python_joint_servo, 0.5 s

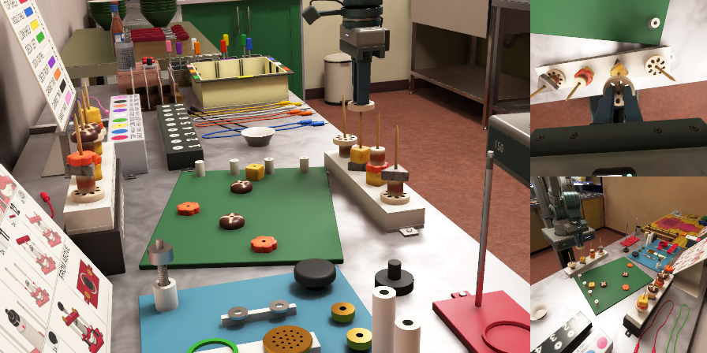R joints -5 12 -16 126 5 43 -17, 434 -60 171, 0 0 -100, 5 -100 0, 13. Torso joints 490. Base. Camera 690 975 422, -7 -93 -35, -99 10 -5
arm.servo_j([-0.088, 0.210, -0.271, 2.191, 0.082, 0.748, -0.291])
arm.gripper.move(0.013)
torso.move(0.490)
base.move(0.000, 0.000, 0.000)

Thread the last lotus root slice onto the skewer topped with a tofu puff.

arm.servo_j([-0.067, 0.294, -0.254, 2.225, 0.120, 0.640, -0.326])
torso.move(0.489)
